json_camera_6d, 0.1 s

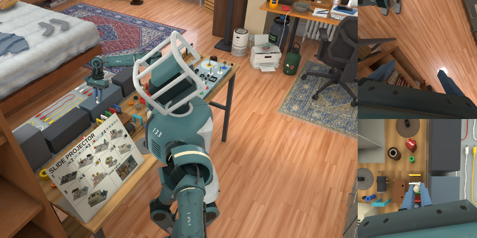R -451 -111 1662, -11 91 39, -94 -22 25, 15. L -257 577 936, 1 74 67, 19 66 -73, 110. Base. Camera 1201, -1 -75 -67
{"right": {"position": [-0.451, -0.111, 1.662], "rotation": [-0.309, 0.344, -0.887, -0.945, -0.217, 0.245], "gripper": 0.015}, "left": {"position": [-0.257, 0.577, 0.936], "rotation": [0.982, -0.132, 0.133, 0.187, 0.656, -0.731], "gripper": 0.110}, "base": [0.000, 0.000, 0.000]}

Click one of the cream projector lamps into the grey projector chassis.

{"right": {"position": [-0.451, -0.111, 1.662], "rotation": [-0.309, 0.343, -0.887, -0.945, -0.216, 0.245], "gripper": 0.000}, "left": {"position": [-0.257, 0.576, 0.936], "rotation": [0.982, -0.131, 0.134, 0.187, 0.655, -0.732], "gripper": 0.110}, "base": [-0.021, -0.027, -0.019]}
